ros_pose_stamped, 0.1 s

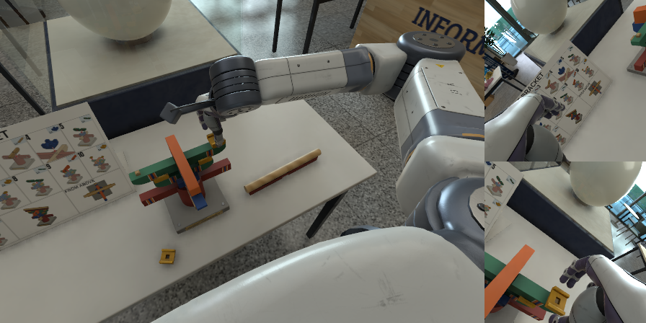R 485 -154 1013, 0 0 -100, 100 -3 0, 49, tips 15 15 124, 24 79 125, 7 79 125, -10 41 64, -22 39 58. L 430 350 1044, 0 0 -100, -94 34 0, 96, tips 15 12 123, 21 -106 124, 4 -106 125, -13 -107 122, -28 -104 102. Base. Camera 114 -35 1437, 51 -27 -82, -47 -88 0
right_pose: {position: {x: 0.4852, y: -0.1544, z: 1.0128}, orientation: {x: -0.718, y: -0.696, z: 0.001, w: 0.001}}
right_gripper: {position: 0.0487}
right_thumb: {thumb_x: 0.0151, thumb_y: 0.0151, thumb_z: 0.1244}
right_index: {index_x: 0.0239, index_y: 0.0786, index_z: 0.1253}
right_middle: {middle_x: 0.0068, middle_y: 0.0789, middle_z: 0.1252}
right_ring: {ring_x: -0.0099, ring_y: 0.0409, ring_z: 0.0644}
right_little: {little_x: -0.0216, little_y: 0.0394, little_z: 0.0580}
left_pose: {position: {x: 0.4301, y: 0.3496, z: 1.0445}, orientation: {x: -0.576, y: 0.818, z: 0.000, w: 0.002}}
left_gripper: {position: 0.0960}
left_thumb: {thumb_x: 0.0151, thumb_y: 0.0120, thumb_z: 0.1231}
left_index: {index_x: 0.0211, index_y: -0.1057, index_z: 0.1242}
left_middle: {middle_x: 0.0040, middle_y: -0.1062, middle_z: 0.1253}
left_ring: {ring_x: -0.0125, ring_y: -0.1069, ring_z: 0.1215}
left_little: {little_x: -0.0282, little_y: -0.1044, little_z: 0.1022}
base: {forward: 0.0000, left: 0.0000, turn_left: 0.000}

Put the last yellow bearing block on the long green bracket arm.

right_pose: {position: {x: 0.4672, y: -0.1222, z: 1.0408}, orientation: {x: -0.736, y: -0.677, z: 0.001, w: 0.001}}
right_gripper: {position: 0.0522}
right_thumb: {thumb_x: 0.0152, thumb_y: 0.0130, thumb_z: 0.1244}
right_index: {index_x: 0.0239, index_y: 0.0805, index_z: 0.1253}
right_middle: {middle_x: 0.0068, middle_y: 0.0799, middle_z: 0.1251}
right_ring: {ring_x: -0.0099, ring_y: 0.0410, ring_z: 0.0653}
right_little: {little_x: -0.0216, little_y: 0.0393, little_z: 0.0597}
left_pose: {position: {x: 0.4302, y: 0.3500, z: 1.0443}, orientation: {x: -0.576, y: 0.818, z: 0.000, w: 0.002}}
base: {forward: 0.0000, left: -0.0001, turn_left: 0.000}
